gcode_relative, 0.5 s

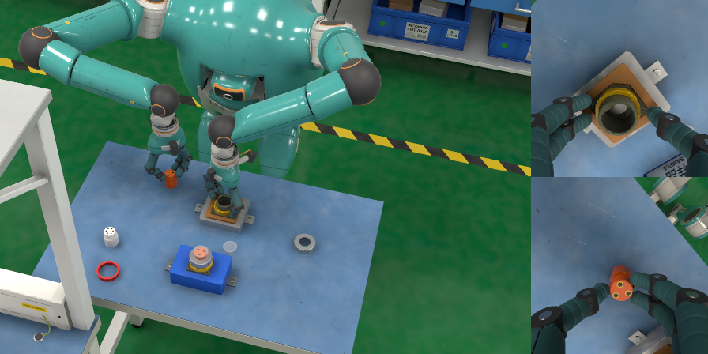R 399 -87 844, 0 0 -100, -73 68 0, 21, tips 0 -19 145, 12 19 146, -12 19 146. L 455 70 846, 0 0 -100, 67 74 0, 60, tips 0 39 145, 12 -38 146, -12 -38 146. Base. Camera 1608 408 2263, -66 -14 -74, -25 97 4

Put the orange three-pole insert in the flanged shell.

T1 G91 G1 X0.0 Y0.0 Z0.0 A0.0 B0.0 C0.0 S1.8
T1 M100 (thumb) 0.0 9.5 -4.1
T1 M100 (index) 0.0 -7.8 -2.9
T1 M100 (middle) 0.0 -7.8 -2.9
T2 G91 G1 X0.0 Y0.0 Z0.0 A0.0 B0.0 C0.0 S60.7
